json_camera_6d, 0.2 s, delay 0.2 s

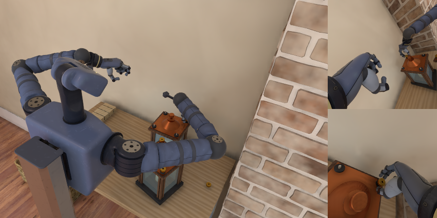R 123 51 1464, -4 77 64, 61 -49 63, 32, tips 14 24 124, 23 70 126, 6 71 125, -10 41 58, -22 40 53. L -202 -154 1352, 40 66 64, -89 46 8, 18, tips 17 -24 106, 17 -70 108, 6 -44 74, -10 -40 66, -21 -39 60. Base. Camera 1994, 7 -79 -61
{"right": {"position": [0.123, 0.051, 1.464], "rotation": [-0.794, -0.412, 0.447, 0.607, -0.488, 0.627], "gripper": 0.032, "thumb": [0.014, 0.024, 0.124], "index": [0.023, 0.070, 0.126], "middle": [0.006, 0.071, 0.125], "ring": [-0.010, 0.041, 0.058], "little": [-0.022, 0.040, 0.053]}, "left": {"position": [-0.202, -0.154, 1.352], "rotation": [0.243, 0.600, -0.763, -0.885, 0.458, 0.078], "gripper": 0.018, "thumb": [0.017, -0.024, 0.106], "index": [0.017, -0.070, 0.108], "middle": [0.006, -0.044, 0.074], "ring": [-0.010, -0.040, 0.066], "little": [-0.021, -0.039, 0.060]}, "base": [0.000, 0.000, 0.000]}

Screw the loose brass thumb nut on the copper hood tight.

{"right": {"position": [0.124, 0.051, 1.463], "rotation": [-0.996, -0.025, -0.088, -0.050, -0.652, 0.756], "gripper": 0.033, "thumb": [0.015, 0.023, 0.124], "index": [0.023, 0.070, 0.126], "middle": [0.007, 0.071, 0.125], "ring": [-0.010, 0.040, 0.065], "little": [-0.021, 0.040, 0.057]}, "left": {"position": [-0.202, -0.155, 1.352], "rotation": [0.243, 0.600, -0.763, -0.886, 0.458, 0.078], "gripper": 0.018, "thumb": [0.017, -0.023, 0.106], "index": [0.017, -0.071, 0.108], "middle": [0.007, -0.043, 0.074], "ring": [-0.010, -0.040, 0.066], "little": [-0.021, -0.039, 0.059]}, "base": [0.000, 0.000, 0.000]}
